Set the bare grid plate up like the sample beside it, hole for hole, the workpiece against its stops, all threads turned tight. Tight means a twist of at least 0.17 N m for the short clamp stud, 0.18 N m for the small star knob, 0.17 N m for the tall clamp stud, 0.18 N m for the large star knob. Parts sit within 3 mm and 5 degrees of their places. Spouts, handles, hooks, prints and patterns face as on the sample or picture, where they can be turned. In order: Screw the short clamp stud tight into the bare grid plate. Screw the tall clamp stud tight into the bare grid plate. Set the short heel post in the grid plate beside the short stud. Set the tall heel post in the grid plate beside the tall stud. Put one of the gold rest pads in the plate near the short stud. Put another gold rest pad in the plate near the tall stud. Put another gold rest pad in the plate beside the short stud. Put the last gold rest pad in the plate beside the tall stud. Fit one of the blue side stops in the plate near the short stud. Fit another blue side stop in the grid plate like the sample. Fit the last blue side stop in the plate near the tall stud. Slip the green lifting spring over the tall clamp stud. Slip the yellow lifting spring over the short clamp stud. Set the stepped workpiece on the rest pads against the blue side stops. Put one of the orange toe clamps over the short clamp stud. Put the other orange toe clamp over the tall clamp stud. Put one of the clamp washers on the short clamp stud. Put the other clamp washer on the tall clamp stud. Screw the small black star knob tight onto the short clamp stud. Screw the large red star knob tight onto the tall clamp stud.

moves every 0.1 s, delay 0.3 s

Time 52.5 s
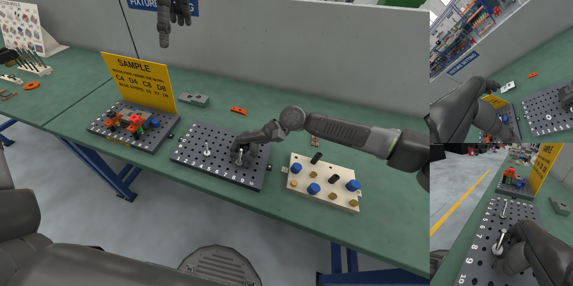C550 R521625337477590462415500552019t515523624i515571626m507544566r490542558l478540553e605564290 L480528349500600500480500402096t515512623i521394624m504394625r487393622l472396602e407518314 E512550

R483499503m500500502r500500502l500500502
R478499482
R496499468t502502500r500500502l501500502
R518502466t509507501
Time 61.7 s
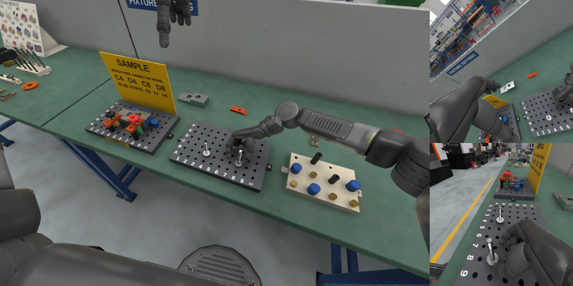C551 R516624338470581450415501552026t506515624i515569625m506543574r490541566l479539559e600567292 L480528348500600499480499402096t515512623i521394624m504394625r487393622l472396602e406517313 E512550

Rt499500500
Rt499499500i499498500m500500501
R503499500
R515499510i499498500
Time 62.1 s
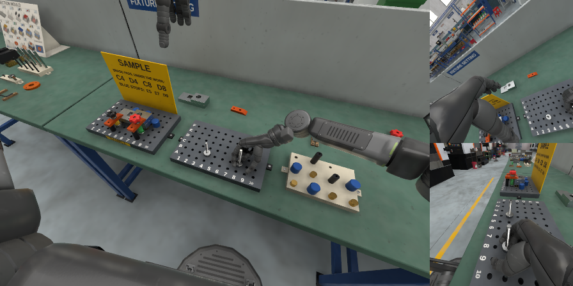C550 R521625331469581450415500553020t516523624i516573625m506544574r490541566l479539559e607567288 L480528348500600500480500402096t515512623i521394624m504394625r487393622l472396602e407518314 E512550

R522499523i499497500
R506500533i499493499
R483500532i499485498e471501522
R464499507i501491498
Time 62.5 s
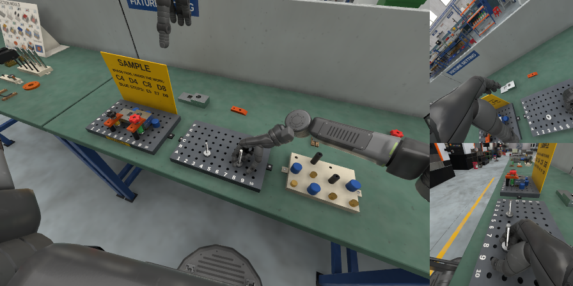C550 R523625331469581449414500552022t515523624i516576626m506544575r490541566l479539559e607568288 L480528348500600500480500402096t515512623i521394624m504394625r487393622l472396602e407518314 E512550

R468498484i500499500
R495498468i500502501
R518501465t508506501
R534501487t508509500i500501500e524499481
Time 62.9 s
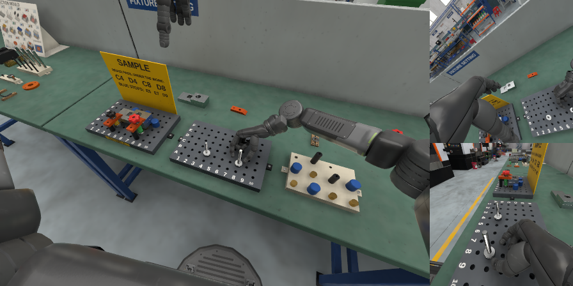C550 R518625341469581449415500552020t515522625i515569625m506544575r490541566l479539559e599568293 L480528349500600500480499402096t515512623i521394624m504394625r487393622l472396602e407517314 E512550

R533499514t502503500
R508500531
R483500534t499499500i499487499
R465499509i500491499
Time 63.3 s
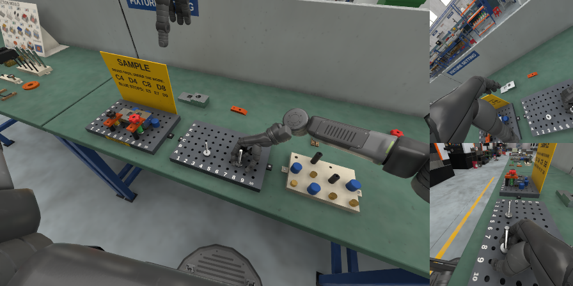C550 R522625332470581450415500552022t515522625i515575626m506544575r490541566l479539559e607567288 L480527348500600500480500402096t515512623i521394624m504394625r487393622l472396602e407517314 E512550

R468499484i500498500e495496504
R495498468e518493489
R519502464t508506500i500501500e529497479
R532504482t516505501e524503480
